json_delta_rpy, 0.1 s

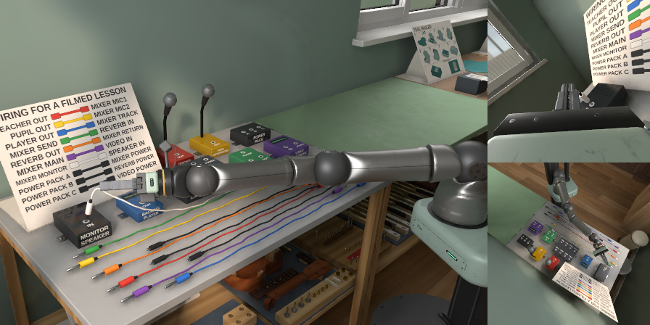R 988 -100 139, 99 -11 0, -10 -86 -50, 2. Base. Camera 994 938 687, -28 -86 -43, -95 30 3

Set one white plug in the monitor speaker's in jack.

{"arm": {"position": {"x": 0.4, "y": -0.4, "z": 0.0}, "grip": 0.00}}
